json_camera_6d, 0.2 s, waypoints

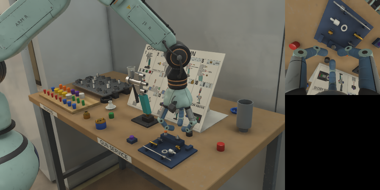R 120 113 885, 7 93 36, -67 -22 71, 28, tips 0 -22 133, 19 11 133, -19 11 133. Base. Camera 1268, -7 -93 -35
{"arm": {"position": [0.120, 0.113, 0.885], "rotation": [-0.738, 0.290, -0.609, -0.671, -0.221, 0.708], "gripper": 0.028, "thumb": [0.000, -0.022, 0.133], "index": [0.019, 0.011, 0.133], "middle": [-0.019, 0.011, 0.133]}, "base": [0.000, 0.000, 0.000]}

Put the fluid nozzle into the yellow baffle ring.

{"arm": {"position": [0.119, 0.110, 0.886], "rotation": [-0.735, 0.295, -0.611, -0.674, -0.217, 0.706], "gripper": 0.029, "thumb": [0.000, -0.022, 0.132], "index": [0.019, 0.011, 0.133], "middle": [-0.019, 0.011, 0.133]}, "base": [0.000, 0.000, -0.001]}
